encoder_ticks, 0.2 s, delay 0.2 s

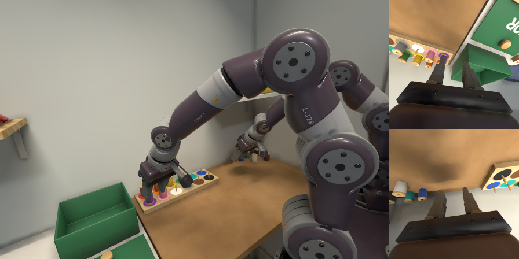R joints -18 1 30 104 -32 14 42, 501 -75 889, 56 5 -82, -8 100 0, 41. L joints 33 -4 16 112 20 31 -38, 413 374 942, 46 9 -88, -18 98 0, 41. Torso joints 536. Base. Camera -58 519 1246, 81 -52 -25, -55 -83 -7
1842,2054,2390,3226,1683,2209,2532,41,2428,2005,2231,3325,2277,2401,1615,41,536,0,0,2048

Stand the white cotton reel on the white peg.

1978,2046,2371,3295,1722,2149,2431,41,2427,2004,2231,3325,2276,2400,1617,41,536,0,0,2048
